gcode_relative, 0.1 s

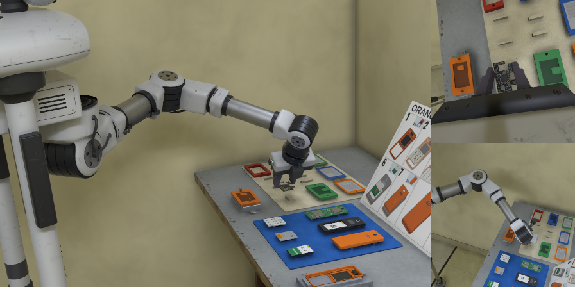R 831 32 56, 17 57 -80, 96 -29 0, 38. Base. Camera -155 -1206 703, 50 81 -32, 83 -55 -7

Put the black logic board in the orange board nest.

G91 G1 X-19.0 Y6.1 Z4.0 A0.0 B-0.1 C-0.3 S32.3
